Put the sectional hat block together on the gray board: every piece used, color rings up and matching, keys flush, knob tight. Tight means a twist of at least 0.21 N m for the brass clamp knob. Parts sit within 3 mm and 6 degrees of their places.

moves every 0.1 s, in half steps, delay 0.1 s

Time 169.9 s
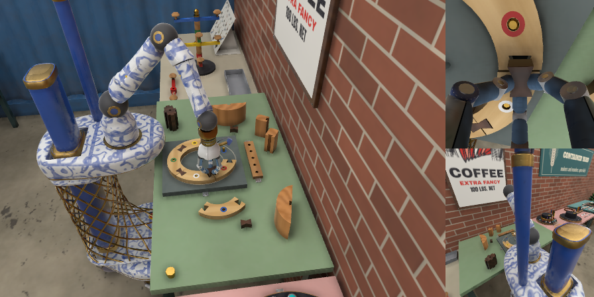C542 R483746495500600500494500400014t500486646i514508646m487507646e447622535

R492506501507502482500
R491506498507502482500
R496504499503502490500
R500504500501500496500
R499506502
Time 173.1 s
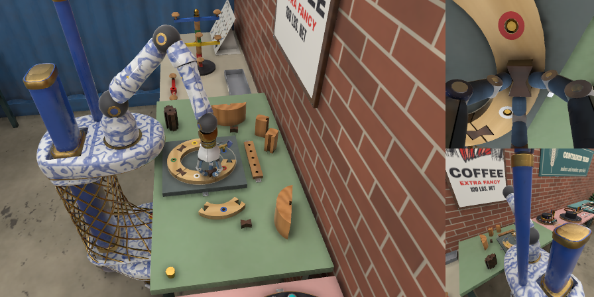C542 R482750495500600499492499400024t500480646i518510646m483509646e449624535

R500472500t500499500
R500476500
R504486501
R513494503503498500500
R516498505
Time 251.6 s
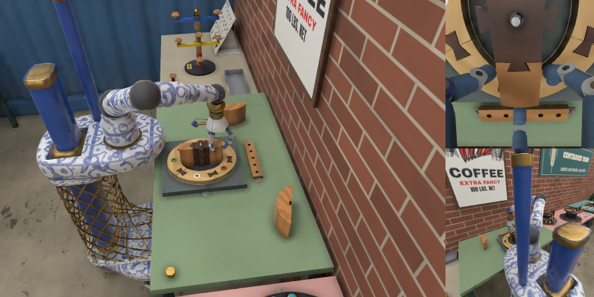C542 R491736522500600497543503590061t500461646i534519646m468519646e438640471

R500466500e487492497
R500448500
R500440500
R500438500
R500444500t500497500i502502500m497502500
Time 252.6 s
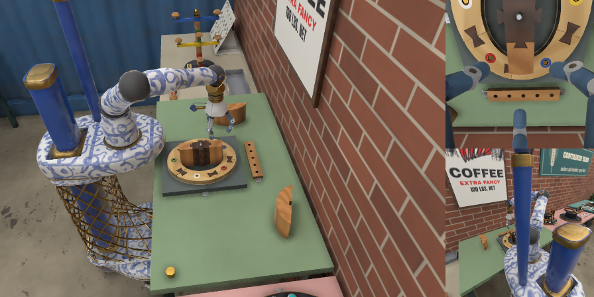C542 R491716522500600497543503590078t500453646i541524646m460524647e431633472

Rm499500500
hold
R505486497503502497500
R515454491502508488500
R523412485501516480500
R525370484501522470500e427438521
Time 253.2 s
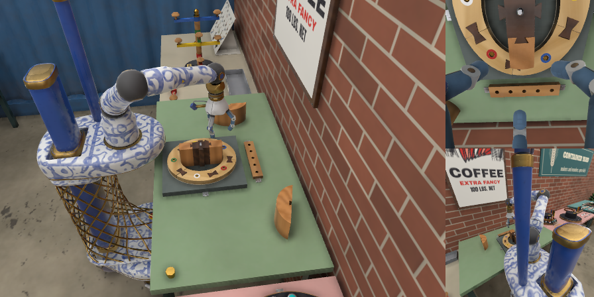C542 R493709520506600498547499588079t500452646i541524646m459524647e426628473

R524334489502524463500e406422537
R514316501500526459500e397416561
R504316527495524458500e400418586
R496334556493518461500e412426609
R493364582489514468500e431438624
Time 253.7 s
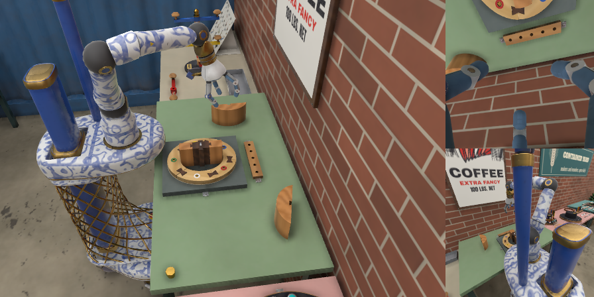C542 R498664522539592492561481577079t500452646i541524646m459524647e400608491

R496408597490510477500e457454627
R504450601491506485500e480470620
R509482592493502492500e497482603
R511500573495500496500e506490576
R508508545e508496547
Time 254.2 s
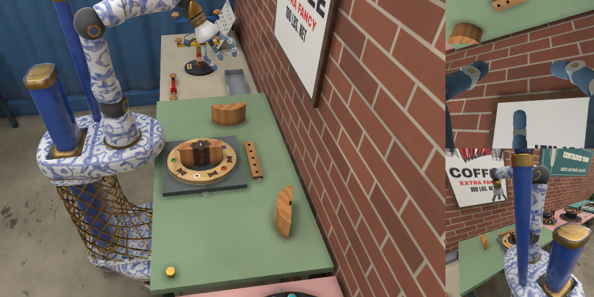C542 R499647546552584482563477574079t500452646i541524646m459524647e395600520

R504506521500500500500e504500521
hold
hold
hold
R500500503
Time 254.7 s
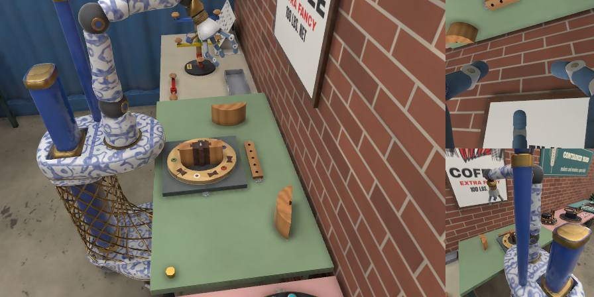C542 R500648550552584481563478574079t500452646i541524646m459524647e396600522

R502504517499500502500
R509516540
R516534567497500503500
R521560589498502509500e542510582
R527594601500502516500e564520593
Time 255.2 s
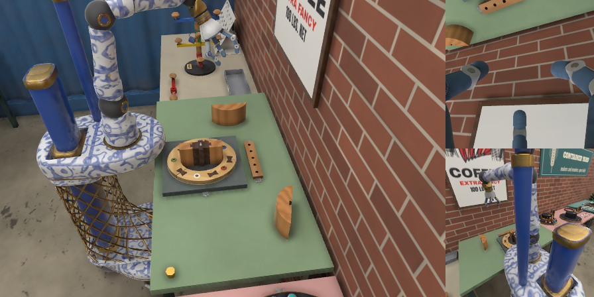C542 R502656563549585480564481574079t500452646i541524646m459524647e401601535

R531630602504504524500e585532589
R529656598510506529500e601544579
R522674587517508534500e610556560
R512674574521510538500e614562537
R502660558524512537500e607564517
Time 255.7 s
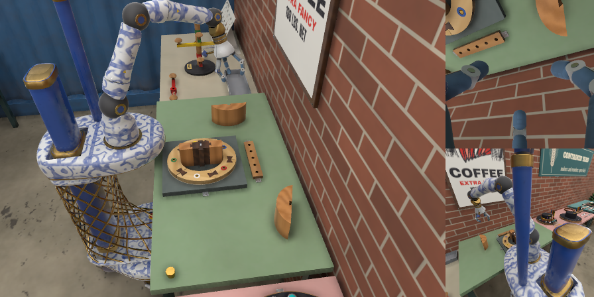C542 R508697588522597485573494568079t500452646i541524646m459524647e428614554

R496632546525514533500e591558501
R494598533523514526500e570548492
R494562521516510518500e547534489
R497528510508504509500
hold
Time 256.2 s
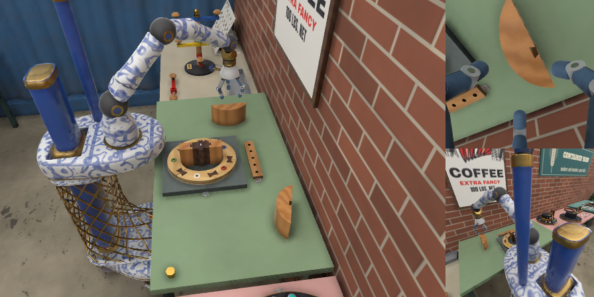C542 R506720596500600499580501560079t500452646i541524646m459524647e444625554

hold
hold
hold
R500514497
R499532494
R499544494
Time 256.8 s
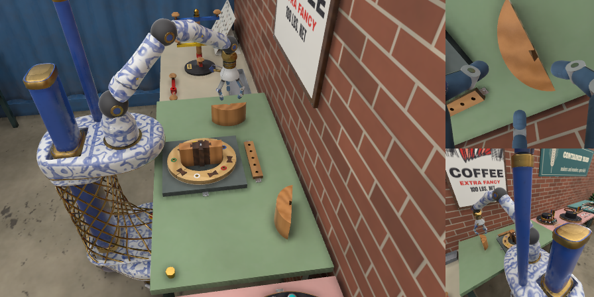C542 R506722596500600500580500560079t500452646i541524646m459524647e444625554

R499548494
R500542497
R500532497
R498518499
hold
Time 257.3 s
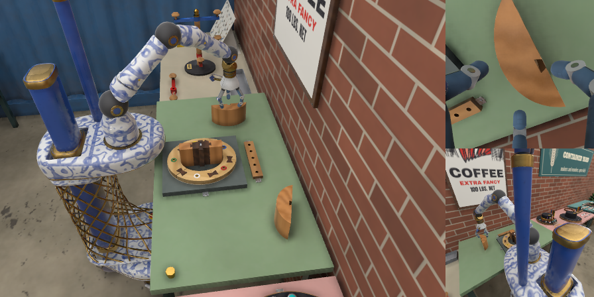C542 R506733595500600499580500560079t500452646i541524646m459524647e448629555

R500498500502502501500
hold
R501500498500500500500
R500502500
R500514500
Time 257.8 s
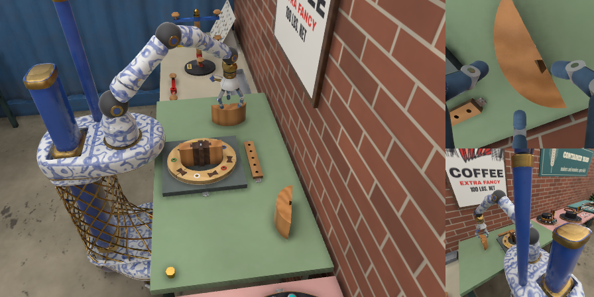C542 R506733595500600500580500560079t500452646i541524646m459524647e448629555

R501528498
R501534498
R500528500t500503500i498499500m502499500
R499516502t500508500i493496500m507496500
Rt500512500i490494500m510494500
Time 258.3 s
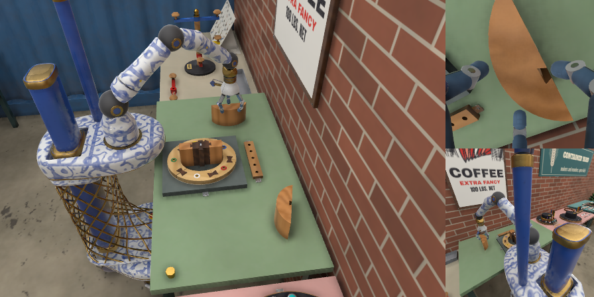C542 R506740595500600500580500560075t500455647i540523646m460523647e450632556

Rt500512500i490494500m510494500
Rt500510500i490494500m510495500
Rt500504498i494497498m506497498
Rt500509496i487493495m513493495
Rt500515494i480489492m519490492
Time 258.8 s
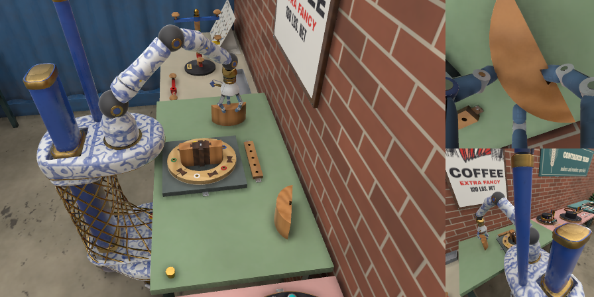C542 R506740595500600500580500560056t500464646i532518646m469517646e450632556

R500498500
R500490500t500516496i477486492m519493494
R501480498500504500500i477485491m517497495
R500464500500520500500i478484491m516499496
R498452499500538500500m515501496
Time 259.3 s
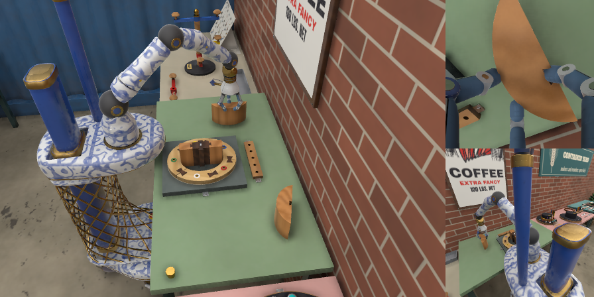C542 R506737595500600500584501555048t500470645i532520647m475510644e449631556

R493444489500554500500i478483491m515501496
R488442477500566500500
R477448458500572500500i477482490m515501495
R469458447501572498500
R465464438503574500500i477482490m515502496
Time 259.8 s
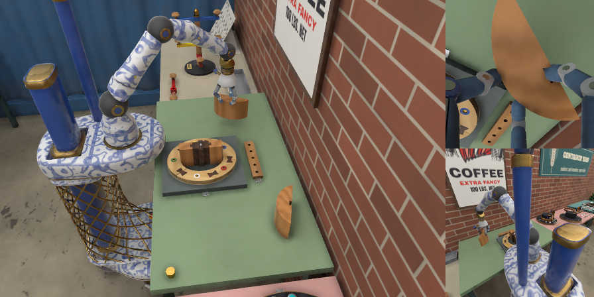C542 R502725588500600500600500505048t500470645i534519647m476512644e441623555

R464466440502574501500
R464464440500574500500
R464464440500572500500
R463464437500572500500t501511496m514502496
R465464438499574502500
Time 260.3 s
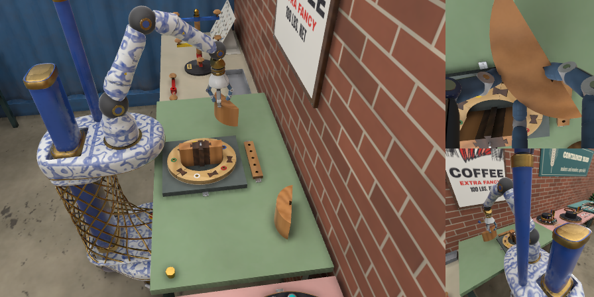C542 R492715571501600500577499436048t500470645i535519647m477513645e425610546

R465464441499574502500t501511496m513503496
R465466441500572500500
R465466438498574499500
R465464438498574499500t501510497m512503497
R464464440498574499500t501510497i474484489m511503497
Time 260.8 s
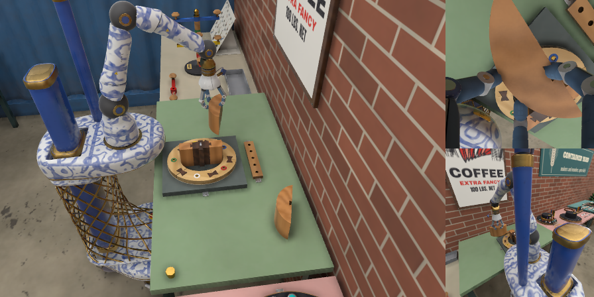C542 R482706555502600499519499402048t500470645i536518647m478514645e412603538

R464464440499574502500
R464464440499574502500
R467466442497572500500
R470478448497572500500
R475494457498572499500
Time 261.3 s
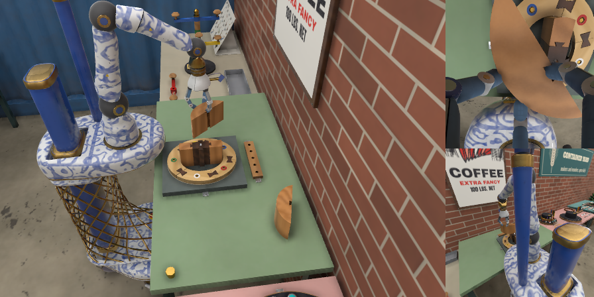C542 R473699539501600498453498412048t500471645i536519647m478514645e400600528

R486518473497564500500
R495534491499552502500
R500536500499536502500
R500526500498522499500
R498512499
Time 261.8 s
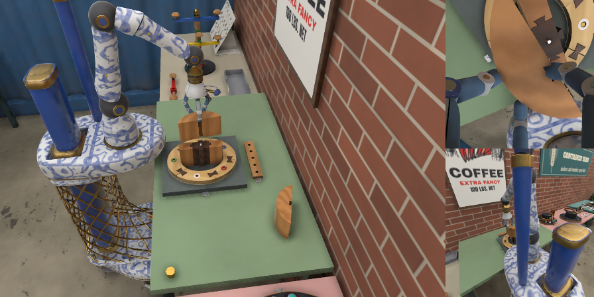C542 R471706536499600496420497440048t500471645i536519647m478514645e402601529

hold
hold
R500496500
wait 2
R503502503496512502500
R506506505495520503500
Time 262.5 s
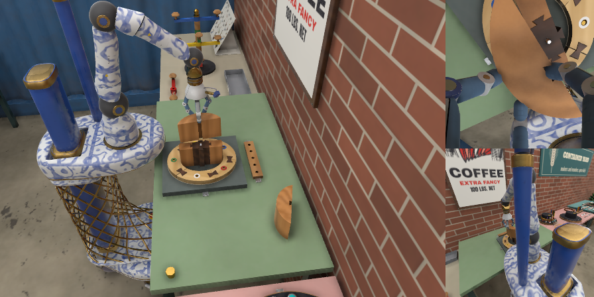C542 R471707536500600496420498441048t500471645i536519647m478514645e403601529

R505506504495514503500
R502504501497506500500t501509497i473483488m511503497
hold
R500498500500500500500
hold
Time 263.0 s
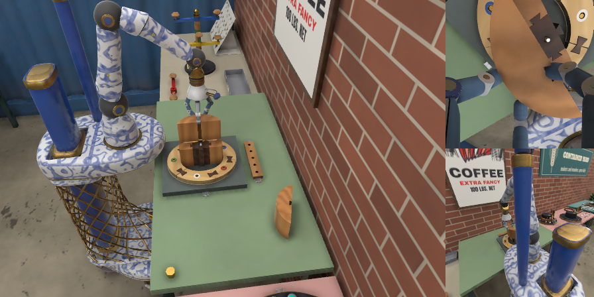C542 R472708536498600493414495449048t500471645i536519647m477514645e405601531

hold
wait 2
R500500500
hold
R497502500
R497504500500500500500
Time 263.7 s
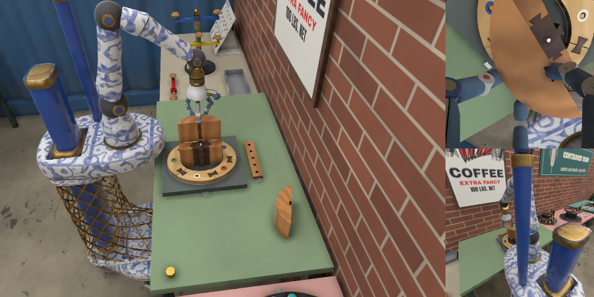C542 R472709536498600494415495448048t500471645i536519647m477514645e405601531

R500506500
R501506498
R500508500
R500512500
R500554500
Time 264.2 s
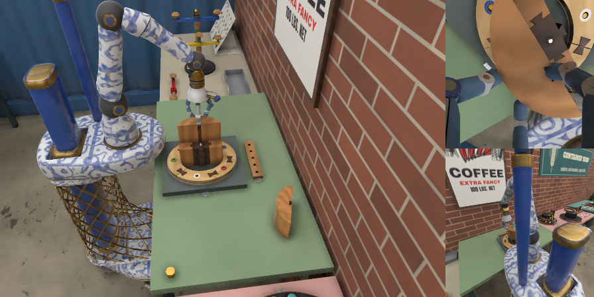C542 R472712537498600494415495448048t500471645i536519647m477514645e407602532

R498604499500498500500
R500592497
R500542497
R497512497
R497508500
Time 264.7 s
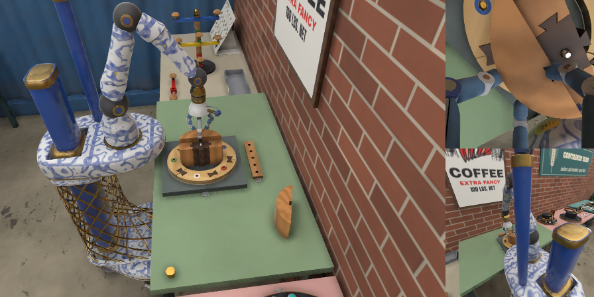C542 R471729536498600494415495447048t500471645i535519647m477514645e418605538

R500510500
R500508500
R500510500t501507498i477486491m509501498
Rt500503499i490494497m504501499
Rt500499500i501500500m500501500
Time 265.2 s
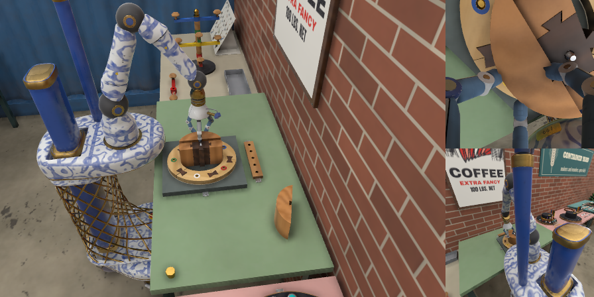C542 R471731536498600494415495448049t500470645i536519647m477514645e420606540

R500500500t500499500i501500500m499501500
Rt500498500i501501500m499502500
Rt500498500i502501500m498502500
Rt500493500i504503500m493504500
Rt500488501i509506500m487506501
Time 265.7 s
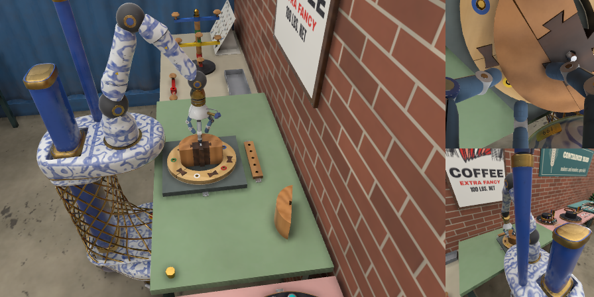C542 R471731536498600494415495448054t500468645i537520647m475516645e420606540

Rt500489501i507505500m488506501
Ri503502500m491504501
R500496500i498500500
R500484500i496498500
R500470500t500499500i495498500
